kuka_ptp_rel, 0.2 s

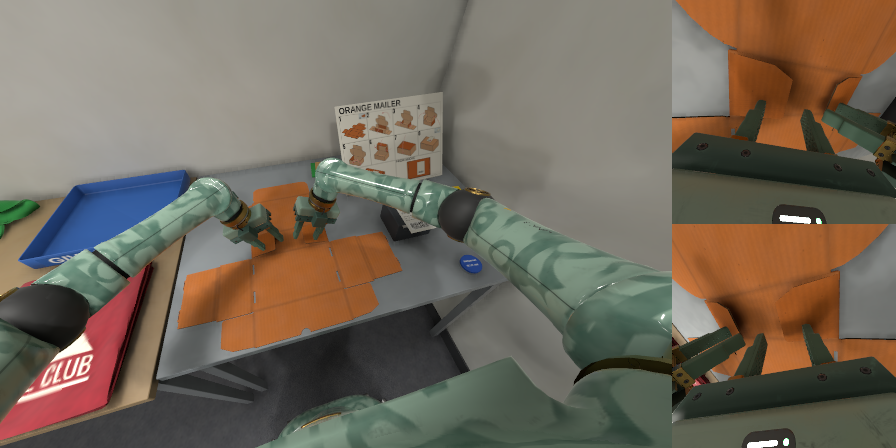R joints 71 18 -75 67 105 -83 66, 562 -46 35, -1 39 -92, -1 -92 -39, 50. L joints 69 19 -70 68 103 -85 65, 563 56 36, 0 -39 -92, -2 -92 39, 50. Torso joints 316. Base. Head -16 49. Camera 150 -21 548, 63 -18 -76, -27 -96 0

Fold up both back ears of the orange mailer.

R: PTP_REL {A1 5.39, A2 -0.01, A3 -3.38, A4 3.00, A5 1.38, A6 -7.79, A7 8.76}
R: GRIP(50.1)
L: PTP_REL {A1 5.39, A2 0.16, A3 -3.45, A4 2.96, A5 1.69, A6 -7.99, A7 9.27}
L: GRIP(50.0)
